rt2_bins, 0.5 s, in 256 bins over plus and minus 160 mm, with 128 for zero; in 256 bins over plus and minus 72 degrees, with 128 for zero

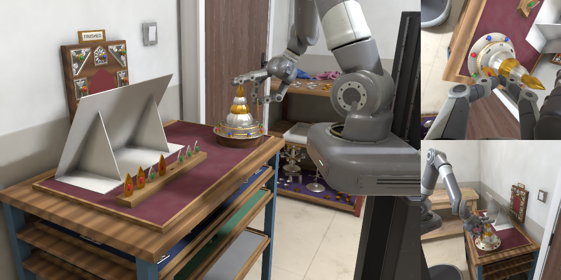R 240 -453 166, 49 -3 -87, 87 -5 49, 0, tips 0 4 168, 30 126 155, 0 22 181, -30 127 155. Base. Camera 409 871 486, 2 -94 -34, -100 -2 0

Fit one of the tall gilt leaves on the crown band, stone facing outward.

0 128 127 122 129 126 128 255 128 128 128 128 128 128 128 128 128 128 128 128 128 128 128
